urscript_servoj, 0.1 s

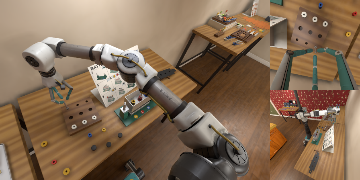R joints 101 0 -111 41 -67 84 143, 666 77 1003, -1 0 -100, 26 97 0, 20, tips 0 -16 200, 14 8 199, -14 8 199. Torso joints 382. Base. Camera 159 73 1627, 41 -48 -78, -63 -77 13
servoj([1.7630, -0.0016, -1.9451, 0.7216, -1.1713, 1.4624, 2.5007])
rq_move(226)
set_thumb([0.000, -0.016, 0.200])
set_index([0.014, 0.008, 0.199])
set_middle([-0.014, 0.008, 0.199])
set_torso([0.382])
set_base([0.000, 0.000, 0.0000])

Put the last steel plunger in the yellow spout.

servoj([1.7501, -0.0284, -1.9472, 0.6761, -1.1731, 1.4569, 2.4858])
set_middle([-0.014, 0.009, 0.199])
set_base([0.000, 0.000, 0.0002])
